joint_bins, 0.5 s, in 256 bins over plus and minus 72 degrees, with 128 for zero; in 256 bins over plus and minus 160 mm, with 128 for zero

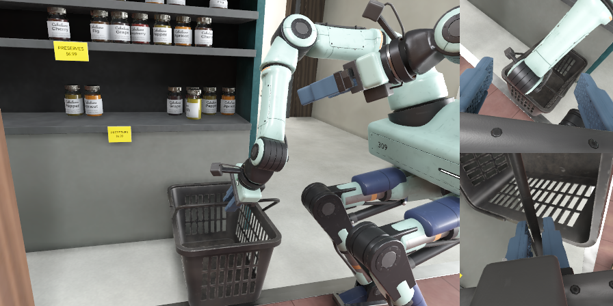R joints -3 66 10 89 83 -65 82, 404 -170 339, 21 -58 -79, 0 81 -59, 17. L joints -9 2 -10 145 106 40 16, 300 39 660, 49 -76 -44, -83 -56 5, 94. Torso joints 18. Camera 611 575 724, -25 -92 -30, -97 25 4

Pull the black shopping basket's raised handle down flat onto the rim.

124 158 127 95 129 129 124 147 128 128 128 128 128 128 128 255 128
